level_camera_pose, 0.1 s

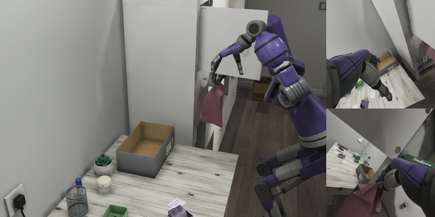R 299 660 1745, -44 82 -36, -64 -57 -52, 0, tips 13 41 124, 22 49 125, 5 51 127, -13 47 122. L 280 476 1391, 1 100 0, 95 -1 -32, 96, tips 15 12 123, 21 -106 124, 4 -106 125, -13 -107 122. Camera 947, 0 43 90, 100 1 0
R575665686456582464436443448000t500500500i500500500m500500500r500500500 L570619598501600500595499468096t500500500i500500500m500500500r500500500

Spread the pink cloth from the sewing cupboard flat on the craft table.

R575669686456582464436443448000t506537480i495478488m500485492 L570623597500600499595500468096
